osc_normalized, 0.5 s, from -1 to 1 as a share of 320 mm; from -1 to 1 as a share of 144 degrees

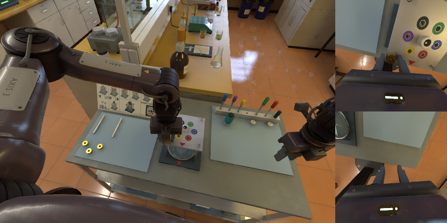R 431 -280 271, 0 0 -100, 36 -93 0, 34. L 422 118 193, 0 0 -100, 26 -96 0, 36. Base. Camera 129 21 750, 60 19 -78, 29 -96 0

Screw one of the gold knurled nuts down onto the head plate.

[0.000, 0.000, 0.000, 0.000, 0.000, 0.000, 0.37, 0.000, 0.001, 0.000, 0.000, 0.000, 0.424, 0.34, 0.000, 0.000, 0.000]
